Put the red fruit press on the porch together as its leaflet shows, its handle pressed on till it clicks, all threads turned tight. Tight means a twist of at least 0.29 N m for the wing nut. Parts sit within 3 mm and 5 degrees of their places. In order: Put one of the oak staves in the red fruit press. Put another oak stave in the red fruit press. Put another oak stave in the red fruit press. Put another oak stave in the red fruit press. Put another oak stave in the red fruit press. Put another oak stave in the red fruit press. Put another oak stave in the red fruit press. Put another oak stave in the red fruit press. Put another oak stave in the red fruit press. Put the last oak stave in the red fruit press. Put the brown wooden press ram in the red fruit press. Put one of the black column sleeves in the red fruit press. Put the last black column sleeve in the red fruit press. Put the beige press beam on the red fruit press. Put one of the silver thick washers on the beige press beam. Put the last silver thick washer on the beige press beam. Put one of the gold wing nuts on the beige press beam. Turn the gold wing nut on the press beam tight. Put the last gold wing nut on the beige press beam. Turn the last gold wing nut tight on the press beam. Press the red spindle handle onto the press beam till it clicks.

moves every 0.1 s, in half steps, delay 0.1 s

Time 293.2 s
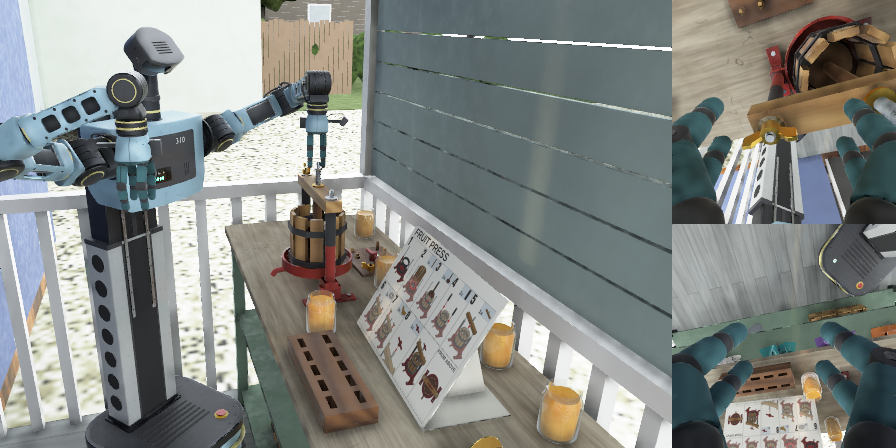C520 R403591525500600500489500599057t519463631i519537632m481536631r481464631e334569523 L492601660499600500504500400093t519555631i519445632m481446631r481555632e463567727

L627578526500484497500t500489500i500511500m500511500r500489500
L627580496500482497500t500488500i500511500m500512500r500489500
L621584466501482496500t500489500i500511500m500512500r500490500
L602598445501482496500t500489500i500511500m500512500r500489500
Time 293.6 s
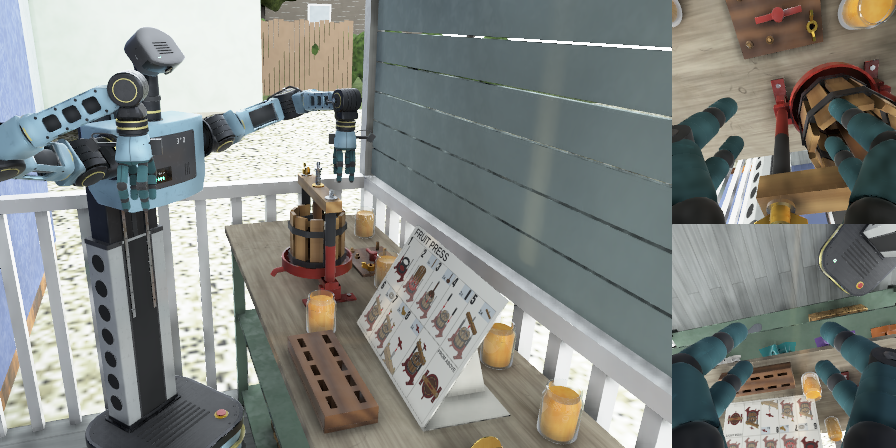C520 R404591525500600500489500599057t519463631i519537632m481536631r481464631e335569523 L516616664498600500514500401066t519540631i519458631m481459631r481542632e469569720

L582614440501482496500t500488500i500511500m500512500r500489500
L557632449498482496500t500488500i500512500m500512500r500489500e537534423
L539644462498482496500t500488500i500512500m500512500r500488500e529544437
L525648477498484496500t500488500i500513500m500512500r500487500e521550451
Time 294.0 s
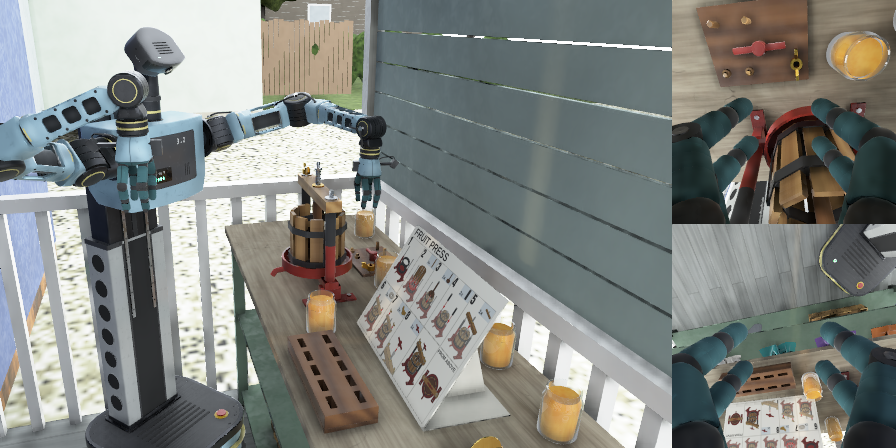C520 R404591525500600500489500599057t519463631i519537632m481536631r481464631e334569523 L530637654498600501524501403039t519526631i519471632m481473631r481530632e476574705

L514644485498486496500t500494500i500513500m500508500r500487500
L507620493t500495500i500506500m500506500r500493500
L501590499498494496500t500499499i500503499m500502499r500496499
L499552499t500493498i500507497m500508497r500493497
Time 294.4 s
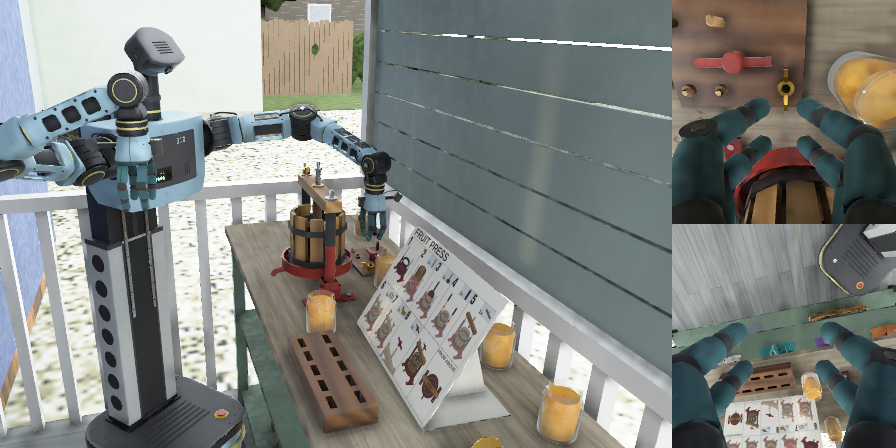C520 R404591525500600500489500599057t519463631i519537632m481536631r481464631e334569523 L533660652499600501531501405018t519517631i519482632m481482631r481518632e478583699

L497524500t500499500i500502500m500502500r500497500
hold
Li500499501
hold
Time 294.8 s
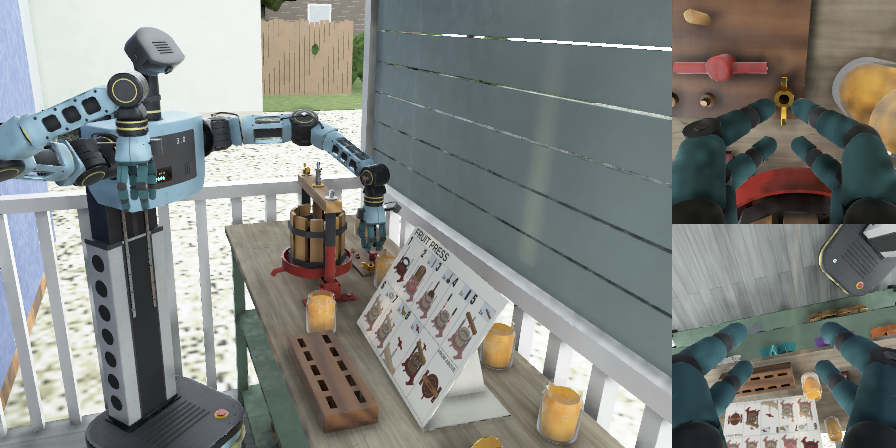C520 R404591525500600500489500599057t519463631i519537632m481536631r481464631e334569523 L533665652500600500532500405013t519514631i519485631m481486631r481515631e478584699

hold
hold
L499498501
L500498503
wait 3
